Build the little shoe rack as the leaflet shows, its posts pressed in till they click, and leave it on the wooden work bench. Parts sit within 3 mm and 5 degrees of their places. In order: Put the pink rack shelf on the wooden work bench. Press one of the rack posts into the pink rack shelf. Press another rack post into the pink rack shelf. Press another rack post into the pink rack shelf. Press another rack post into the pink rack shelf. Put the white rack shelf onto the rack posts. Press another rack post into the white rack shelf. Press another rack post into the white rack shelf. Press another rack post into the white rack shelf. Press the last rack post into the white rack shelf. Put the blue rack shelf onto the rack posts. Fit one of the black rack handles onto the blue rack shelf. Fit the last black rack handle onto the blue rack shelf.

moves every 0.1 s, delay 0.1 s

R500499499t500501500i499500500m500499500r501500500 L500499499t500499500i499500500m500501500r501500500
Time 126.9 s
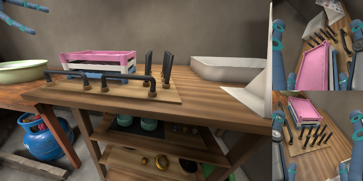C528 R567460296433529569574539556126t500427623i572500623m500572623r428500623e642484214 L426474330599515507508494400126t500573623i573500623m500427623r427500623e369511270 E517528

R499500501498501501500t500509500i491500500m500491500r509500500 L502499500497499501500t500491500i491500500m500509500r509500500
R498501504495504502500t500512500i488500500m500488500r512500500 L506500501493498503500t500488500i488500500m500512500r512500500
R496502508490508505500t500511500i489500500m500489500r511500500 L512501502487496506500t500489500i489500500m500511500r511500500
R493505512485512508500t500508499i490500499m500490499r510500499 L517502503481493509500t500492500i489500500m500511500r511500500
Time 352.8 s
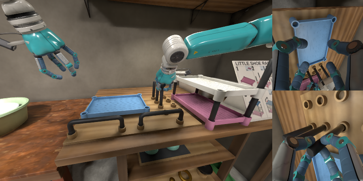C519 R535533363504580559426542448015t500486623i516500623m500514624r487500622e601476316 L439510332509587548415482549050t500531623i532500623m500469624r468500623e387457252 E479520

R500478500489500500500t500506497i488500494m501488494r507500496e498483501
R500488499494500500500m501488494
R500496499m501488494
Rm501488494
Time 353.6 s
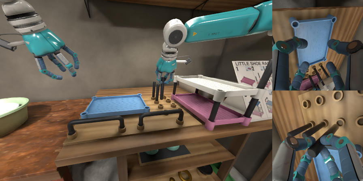C519 R536526363502587549427535441015t500486623i515500623m500514624r487500622e603471315 L439510332509587548415482549050t500531623i532500623m500469624r468500623e387457252 E479520

R517487487499483500500t500513493m501478487
R520484484499479500500m501478487r516500491
R522482482498478499500m501478487
R523481482498477499500m501478486
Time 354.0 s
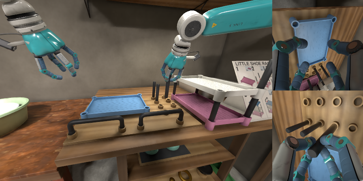C519 R542520357490588547445535424014t500486622i515500623m500514623r488500622e616465306 L439510332509587548415482549050t500531623i532500623m500469624r468500623e387457252 E479520

R523482483498476499500m502478486
R524482482498476499500m502478486
R523481482499476500500m502478487
R523481482499476500500m502478487
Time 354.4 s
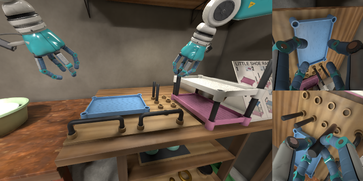C519 R552513350477589539474534409014t500486622i515500623m500514623r488500622e628458293 L439510332509587548415482549050t500531623i532500623m500469624r468500623e387457252 E479520

R522482482498476499500m502478487
R522482482498476499500m502478487
R522482482498476499500m502478487
R523482482499476499500m502478487
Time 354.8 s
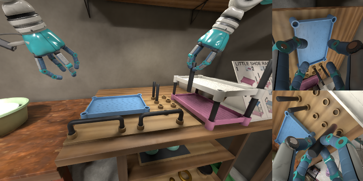C519 R561506342466590528507532406014t500486622i515500623m500514623r488500622e634452280 L439510332509587548415482549050t500531623i532500623m500469624r468500623e387457252 E479520

R522482482499475499500m502478487
R519483484499477500500m503478487r515500492
R515486487499480500500m503478487
R516488487499485499500t501513493i478500486m503478486
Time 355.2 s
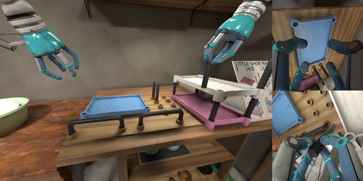C519 R570499335460591514538530413014t500486622i515500623m500514623r488500622e637448272 L439510332509587548415482549050t500531623i532500623m500469624r468500623e387457252 E479520

R519487485t501513493m503478486
R519489484500498500500t501513493m503478486
R515495487m503478487
R509499492m503478487
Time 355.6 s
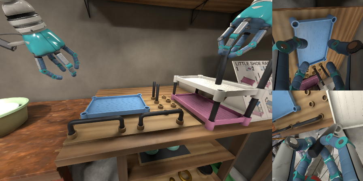C519 R577495329460591510547530417014t500486622i515500623m500514623r487500622e638445263 L439510332509587548415482549050t500531623i532500623m500469624r468500623e387457252 E479520

Rt501513493m503478486
Rt501512493m503478486
Rt501512493m503478486
Rt501512493m503478486
R500500499500500501500t501512494m503478486
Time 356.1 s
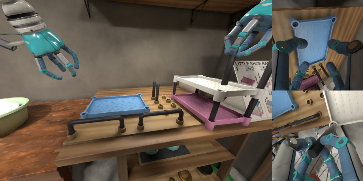C519 R578495328460591509547529417014t500486622i515500623m500514623r487500622e638444262 L439510332509587548415482549050t500531623i532500623m500469624r468500623e387457252 E479520

R499503498500500502500t501512494m503478486
R499504497500500503500t501512494i477501486m503478486e502503497
R499503497501500503500t501512494m503478486
R499503497t501512494m504478486r514501493
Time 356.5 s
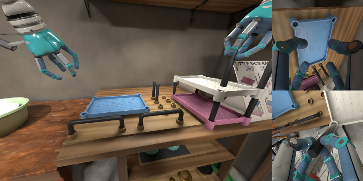C519 R578497327457590509546531417014t500486622i515500623m500514623r487500622e639445261 L439510332509587548415482549050t500531623i532500623m500469624r468500623e387457252 E479520

R499504498t501512494m504478486
R500505499t501512494m504478486
R500507500t501512494m504478486
R501507499t501513493i477501485m504477485r515501492
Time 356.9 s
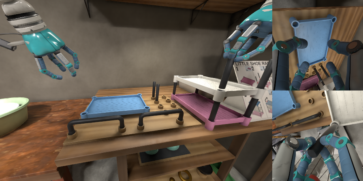C519 R578499327456589510546532417014t500486623i515500623m500514623r487500622e639445261 L439510332509587548415482549050t500531623i532500623m500469624r468500623e387457252 E479520

R500507499t501513493m504477485r515501492
R500505499t501513493i476501485m504476485r516501492
Rt501513493m504476485
Rt501513493m504476485r515501492
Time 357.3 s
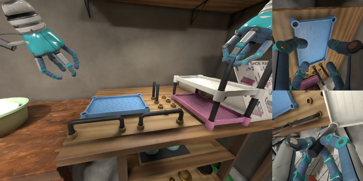C519 R578502327456589510546532417014t500486623i515500623m500514623r487500622e639445261 L439510332509587548415482549050t500531623i532500623m500469624r468500623e387457252 E479520

Rt501513493m504476485r515501492
Rt501513493m504476485r515501492
R501502500t501518489i470501478m504470478r522501486
R501506500t501519488i469501477m504469477r523501485
R500509499t501519488i469501476m504469476r523501485
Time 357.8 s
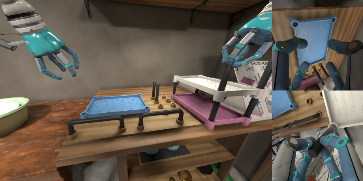C519 R578503327456589510546532417013t500487622i515500623m500514623r488500622e639445261 L439510332509587548415482549050t500531623i532500623m500469624r468500623e387457252 E479520

R500510499t501519488m504469476r523501485
R501512499t501520487i467501474m504467474r525501483
R501516500t501523485i465501471m503465471r528501480
R500518500t500526481i464500470m500463469r534500471
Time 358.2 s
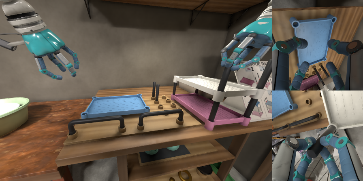C519 R578505327456589511546533417013t500487622i514500622m500513623r488500622e639445262 L439510332509587548415481549050t500531623i532500623m500469624r468500623e387457253 E479520

Ri465500471
hold
R501501503500500500500r533500472
hold
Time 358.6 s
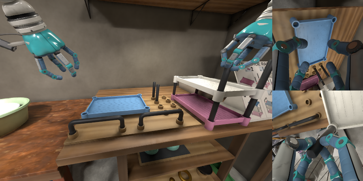C519 R578505327457589511546533417013t500487622i514500622m500513623r488500622e639445262 L439510332509587548415482549050t500531623i532500623m500469624r468500623e387457253 E479520

hold
hold
hold
R501501500
R501499499
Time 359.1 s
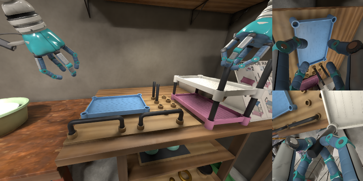C519 R578504327457589511546533418013t500487622i514500622m500513623r488500622e639445262 L439510332509587548415482549050t500531623i532500623m500469624r468500623e387457252 E479520

hold
R500497499499500502500
R500495498498500502500
R502492498499500502500
R504491499
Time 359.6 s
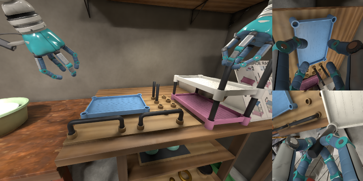C519 R578503327455589509546532417013t500487622i514500622m500513623r488500622e639445261 L439510332509587548415482549050t500531623i532500623m500469624r468500623e387457252 E479520

R503493499
R501496499
R500498499500500501500
Rt500525482i464500470m500463468 L500499499
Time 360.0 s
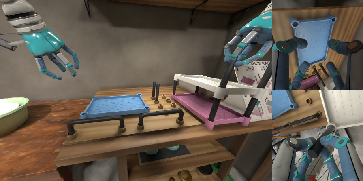C519 R579502327455589509545532417013t500487622i515500622m500513623r488500621e639444260 L439510332509587548415482549050t500531623i532500623m500469624r468500623e387457252 E479520

hold
R499501499500500500500t500513493i479500488m500478487r519500489
R497505499t500501500i499500500m500499500r501500500
R496506499t500499500i501500500m500501500r499500500
